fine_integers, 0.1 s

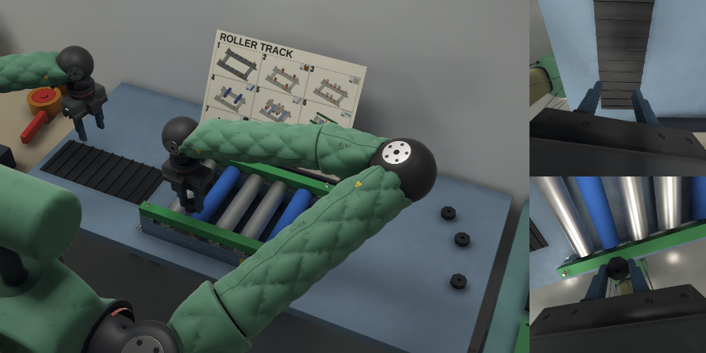R 541 -31 154, 0 -1 -100, -7 -100 1, 34. L 658 339 160, 0 0 -100, 98 -19 0, 51. Base. Camera -390 -682 1322, 65 32 -69, 43 -90 -1
54074,-3129,15417,31262,-1120,42,3416,65764,33915,16015,24242,19929,-23,5133,0,0,0

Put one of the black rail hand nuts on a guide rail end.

53837,2430,15779,31386,-575,15,0,65771,33909,16012,24250,19937,-1,5133,0,-1,-3
